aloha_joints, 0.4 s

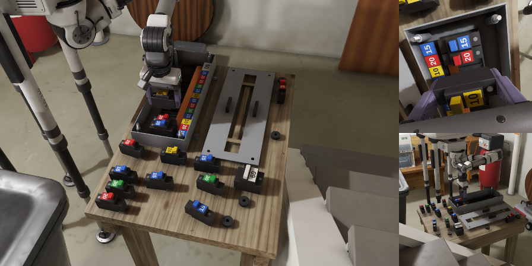R joints -43 104 85 138 77 83 5, 523 -146 115, 0 0 -100, -98 17 0, 75. Torso joints 602. Base. Camera 711 -937 856, -7 67 -74, 100 7 -4
[-0.757, 1.810, 1.475, 2.409, 1.339, 1.454, 0.096, 0.69, 0.602, 0.000, 0.000, 0.000]

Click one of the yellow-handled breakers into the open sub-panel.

[-0.753, 1.805, 1.498, 2.414, 1.362, 1.444, 0.090, 0.59, 0.602, 0.000, 0.000, 0.000]
